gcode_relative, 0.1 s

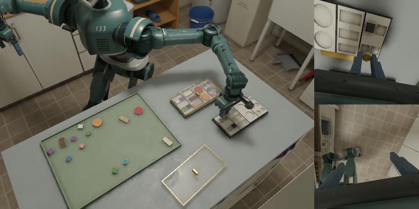R 310 -367 170, 0 0 -100, 0 -100 0, 110. L 104 668 58, 0 -1 -100, 88 -47 1, 21. Base. Camera 812 702 958, -54 -28 -79, -47 88 0

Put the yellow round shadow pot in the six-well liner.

T2 G91 G1 X-22.1 Y18.9 Z0.5 A0.0 B0.0 C0.0 S12.1
